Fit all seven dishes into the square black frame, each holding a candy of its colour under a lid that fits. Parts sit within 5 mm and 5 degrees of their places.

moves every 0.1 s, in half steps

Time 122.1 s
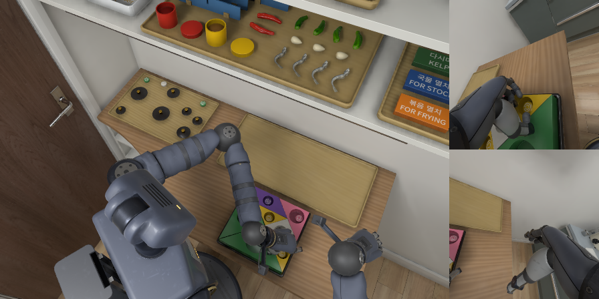C559 R578741312500600500584500554096t515488623i521606624m504606625r487607622l472604602e557721223 L538797324500600500400500495020t517477606i517427607m507456572r490460562l478460557e492732400

L500456506500498500500t500496499i500504499m500500501r500500502l501500501e500468508
L489446531497490500500t501494499i501506499m500500497r500499498l500500498e486464528
L469464573497480500500t500501501i500500501m500500501r500500502l500500501e460476559
L454482604494472500500t500503501r500500502e435488585
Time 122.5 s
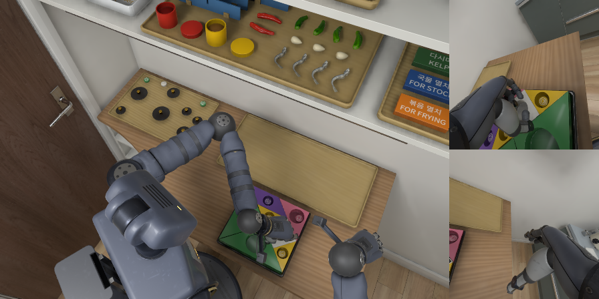C559 R578741312500600500584500554096t515488623i521606624m504606625r487607622l472604602e557721223 L534788335501600498401500485015t517474606i517431607m507457572r490460564l479461558e488726407

L448488621494468500500r500501503e418494590
L447490623494466500500r500500501e406494587
L447492620494464500500r500500501e399496577
L446494619496464499500e388494574
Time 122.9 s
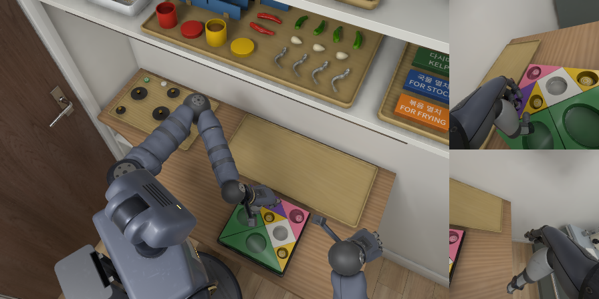C559 R578741312500600500584500554096t515488623i521606624m504606625r487607622l472604602e557721223 L522786361503600493408500460019t517477607i517429608m506457574r490460566l479461560e468725426

L441496620494464497500e378494562
L441494620494464497500e371492552
L441496620494464497500e365490540
L440496618497464497500
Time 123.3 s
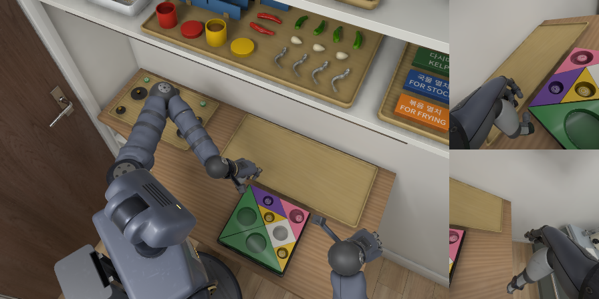C559 R578741312500600500584500554096t515488623i521606624m504606625r487607622l472604602e557721222 L510785388508599490423500437019t517477607i517429608m506457574r490460566l479461560e440723437

L439496617497464497500
L439496617496464496500
L437498616496462496500
L434498616497462494500e383490478
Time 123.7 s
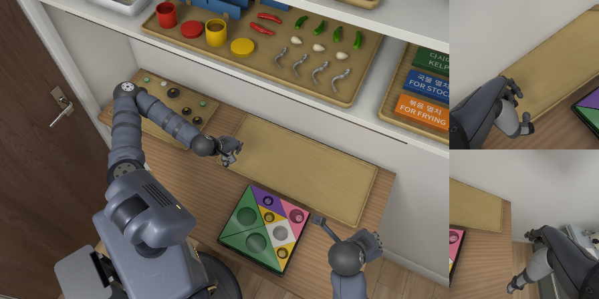C559 R578741312500600500584500554096t515488623i521606624m504606625r487607622l472604602e557721223 L496784413514599490443500418019t517477607i517429608m506457574r490460566l479461560e410722438

L433500614497462494500
L433500614497462494500
L432502613497460494500
L430502611499460493500
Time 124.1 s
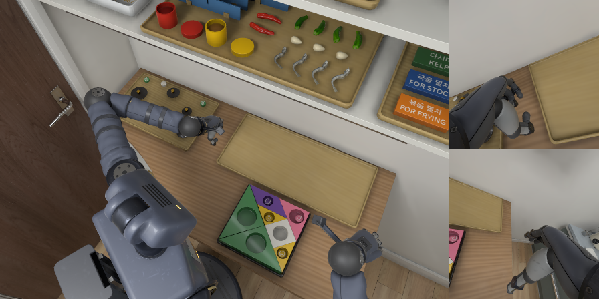C559 R578741312500600500584500554096t515488623i521606624m504606625r487607622l472604602e557721223 L481784438521597493470500405019t517477607i517429608m506457574r490460566l479461560e387721431

L429502610499460493500
L427504609500460494500
L426504607501460493500
L425506606501458493500e469500474
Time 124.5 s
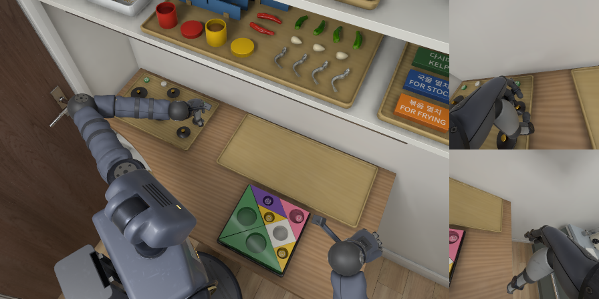C559 R578741312500600500584500554096t515488623i521606624m504606625r487607622l472604602e557721223 L465785462527596500499500400019t517477607i517429608m506457574r490460566l479461560e375720424

L423508604501458493500e477504480
L423510604501458493500e486502486
L422510603501458493500e493500493
L419510600504456493500e500500497
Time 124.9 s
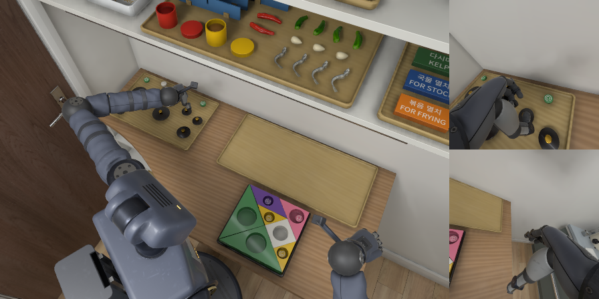C559 R578741312500600500584500554096t515488623i521606624m504606625r487607622l472604602e557721223 L448787485531594510531499405019t517477607i517429608m506457574r490460566l479461560e372720421

L417512599504456493500e504500501
L417512599504456493500e511500509
L416514597506456494500e520502511
L419516589506458494500e523504517
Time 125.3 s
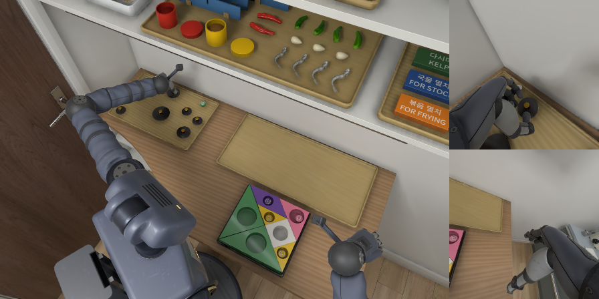C559 R578741312500600500584500554096t515488623i521606624m504606625r487607622l472604602e557721223 L430790507531592523560500420019t517477607i517429608m506457574r490460566l479461560e374720423

L426514579504460496500
L439512563506468497500
L456508546504476499500
L473504527501486499500
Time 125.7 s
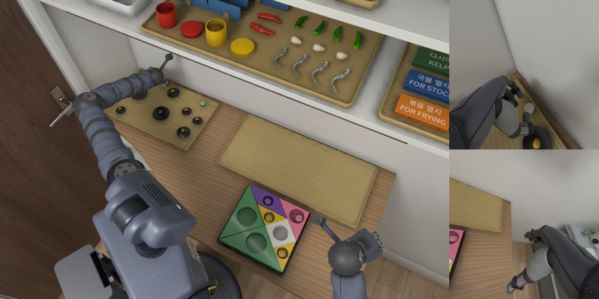C559 R578741312500600500584500554096t515488623i521606624m504606625r487607622l472604602e557721223 L418793520527591532576500435019t517477607i517429608m506457574r490460566l479461560e379721427

L489502511501494499500
hold
hold
hold
L503518500
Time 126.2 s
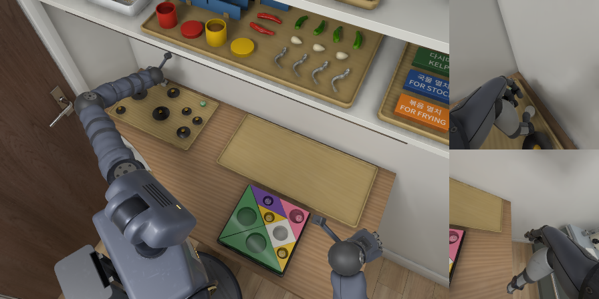C559 R578741312500600500584500554096t515488623i521606624m504606625r487607622l472604602e557721223 L417793521527590533577500436019t517477607i517429608m506457574r490460566l479461560e380721427

L504534501
L504538504501500501500
L506536506
L506530506
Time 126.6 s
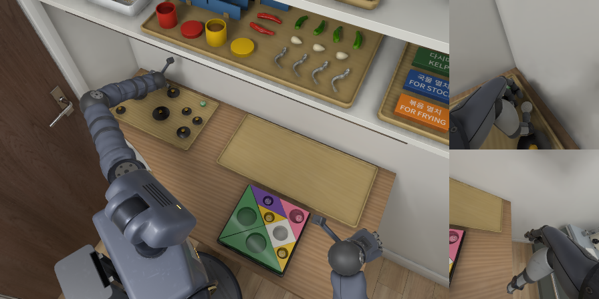C559 R578741312500600500584500554096t515488623i521606624m504606625r487607622l472604602e557721223 L418801522527590533577501436019t517477607i517429608m506457574r490460566l479461560e384722429

L506522506
L504510504
hold
hold
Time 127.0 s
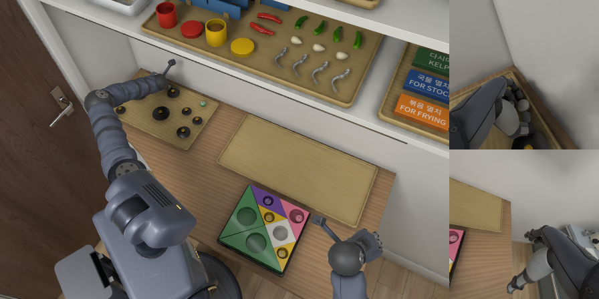C559 R578741312500600500584500554096t515488623i521606624m504606625r487607622l472604602e557721223 L419803523527590533577500436019t517477607i517429608m506457574r490460566l479461560e386723431

Lt500496500i500504500
L500502500t501495500i501505500
Li501505500
Lt500497500i500505500
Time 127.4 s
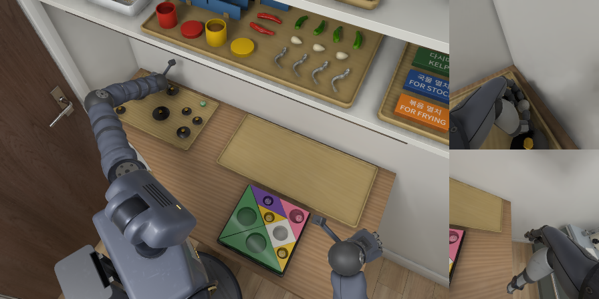C559 R578741312500600500584500554096t515488623i521606624m504606625r487607622l472604602e557721223 L419804522527590533577500436012t518473607i518434608m507457574r490460566l479461560e387723431

Li501505500
Lt499502500i500501500
Lt499500499i500502499m500500499r500500499l500500499
Lt500498498i500503498m500500497r500500497l501500497
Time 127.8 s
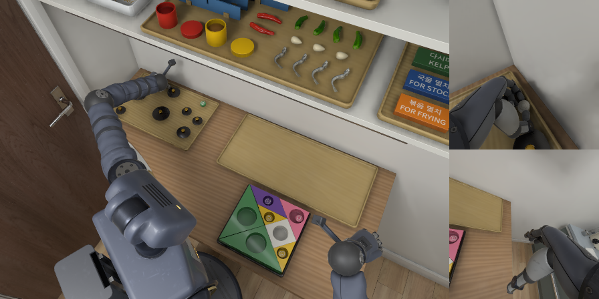C559 R578741312500600500584500554096t515488623i521606624m504606625r487607622l472604602e557721223 L419804523527590533577500436012t517473606i518436608m507457573r490460566l478461559e387723431

hold
Lt501496499i501504499m500500497r500500497
Lt500497499m500500497r500500497l500500498
Lt500499499i501503499m500500497l500500498
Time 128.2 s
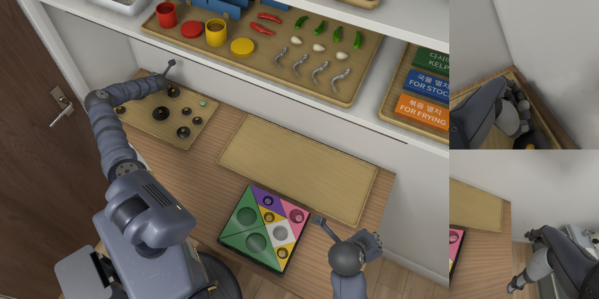C559 R578741312500600500584500554096t515488623i521606624m504606625r487607622l472604602e557721223 L419804522527590533577501436011t518472607i518436608m507457569r490460562l479461556e387723431

Lt499499499m500500497r500499498l500499498
hold
Li500503499
L496500496500506500500
